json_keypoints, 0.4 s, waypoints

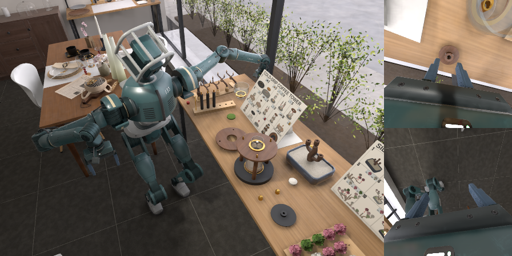R 268 -370 216, 0 0 -100, -12 -99 0, 97. L 114 791 68, -1 1 -100, -99 16 1, 40. Base. Camera 1115 -431 1053, -64 40 -66, 58 81 -7
{"right": {"points": [267.8, -369.4, 335.9, 275.5, -311.7, 215.8, 261.1, -427.5, 215.9]}, "left": {"points": [114.4, 790.0, 187.9, 84.3, 795.3, 68.1, 143.3, 786.1, 67.7]}, "base": [0.0, 0.0, 0.000]}

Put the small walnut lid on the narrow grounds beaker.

{"right": {"points": [267.7, -369.4, 335.9, 275.4, -311.6, 215.8, 261.0, -427.5, 215.9]}, "left": {"points": [112.8, 788.2, 145.5, 82.9, 793.0, 25.6, 142.0, 783.7, 25.5]}}
